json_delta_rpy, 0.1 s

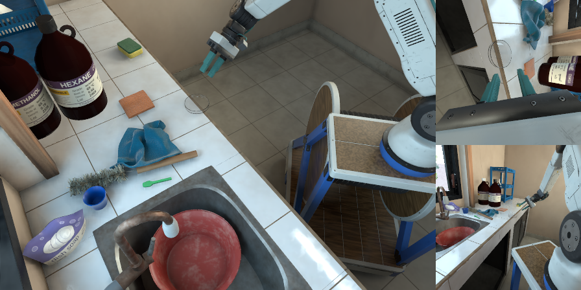R 49 -689 897, 59 -45 -67, 49 -46 74, 38. Camera 866 -503 1555, -60 -11 -79, -19 98 1

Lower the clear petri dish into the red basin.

{"arm": {"position": {"x": -0.6, "y": 5.4, "z": -12.3}, "rotation": {"roll": -4.3, "pitch": -5.1, "yaw": 0.8}}}
